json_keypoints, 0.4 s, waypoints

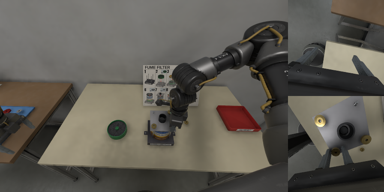R 395 -229 1016, 1 0 -100, 90 -45 1, 33. L 501 470 1012, 0 0 -100, 96 -28 0, 110. Base. Camera 130 -19 1519, 70 -17 -69, -24 -97 0
{"right": {"points": [393.8, -229.5, 1135.7, 371.1, -217.2, 1015.5, 418.6, -240.9, 1015.8]}, "left": {"points": [500.9, 469.3, 1132.0, 563.4, 451.2, 1012.1, 438.7, 488.0, 1012.0]}, "base": [0.0, 0.0, 0.000]}

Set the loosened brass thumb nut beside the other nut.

{"right": {"points": [394.6, -229.4, 1135.7, 383.8, -217.0, 1015.7, 406.0, -241.5, 1015.8]}, "left": {"points": [500.6, 469.1, 1132.4, 563.2, 451.1, 1012.4, 438.5, 487.9, 1012.3]}}
